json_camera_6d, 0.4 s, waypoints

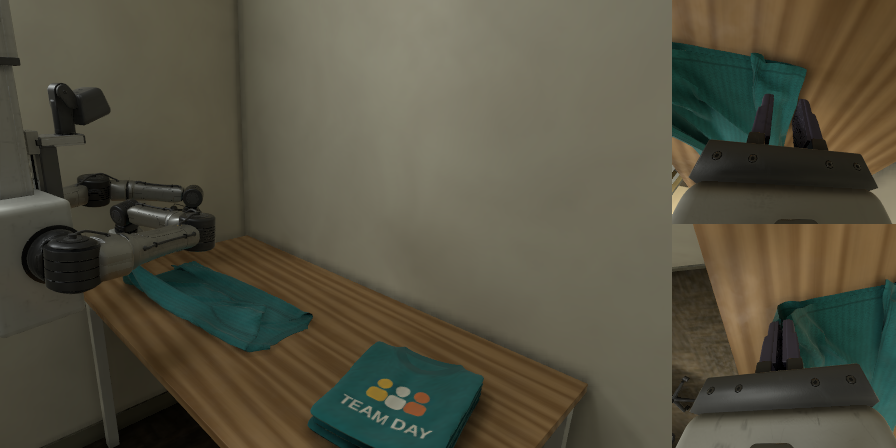R -713 104 1543, -26 81 52, 66 -25 71, 3. L -553 61 1723, -16 95 27, 66 -10 75, 26. Base. Camera 690, 3 -96 -29
{"right": {"position": [-0.713, 0.104, 1.543], "rotation": [-0.710, -0.526, 0.467, 0.655, -0.252, 0.712], "gripper": 0.003}, "left": {"position": [-0.553, 0.061, 1.723], "rotation": [-0.735, -0.301, 0.608, 0.659, -0.102, 0.745], "gripper": 0.026}, "base": [0.000, 0.000, 0.000]}

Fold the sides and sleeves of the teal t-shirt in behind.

{"right": {"position": [-0.703, 0.104, 1.559], "rotation": [-0.707, -0.522, 0.477, 0.660, -0.243, 0.711], "gripper": 0.004}, "left": {"position": [-0.553, 0.061, 1.723], "rotation": [-0.735, -0.301, 0.608, 0.659, -0.103, 0.745], "gripper": 0.026}, "base": [0.000, 0.000, -0.001]}
